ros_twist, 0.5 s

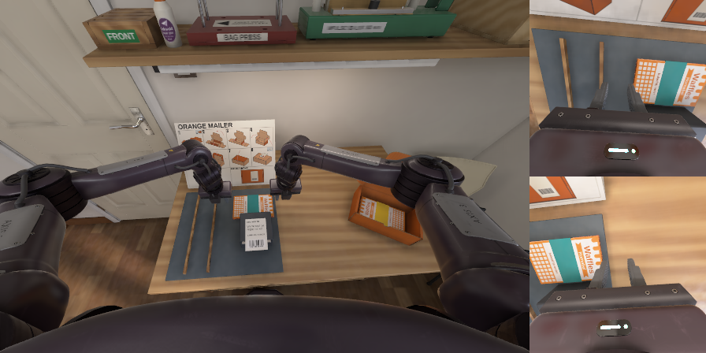R 517 -74 79, 14 0 -99, 6 -100 1, 35. L 501 177 79, 14 1 -99, 6 -100 0, 35. Base. Head 0 52. Camera 133 1 705, 62 0 -79, 0 -100 0

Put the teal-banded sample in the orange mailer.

right_twist: {linear: {x: 0.001, y: 0.001, z: -0.092}, angular: {x: 0.00, y: 0.00, z: 0.00}}
right_gripper: {position: 0.035}
left_twist: {linear: {x: 0.003, y: -0.001, z: -0.092}, angular: {x: 0.00, y: 0.00, z: 0.00}}
left_gripper: {position: 0.035}
cmd_vel: {linear: {x: 0.000, y: 0.000}, angular: {z: 0.000}}
head: {pan: 0.00, tilt: 0.00}
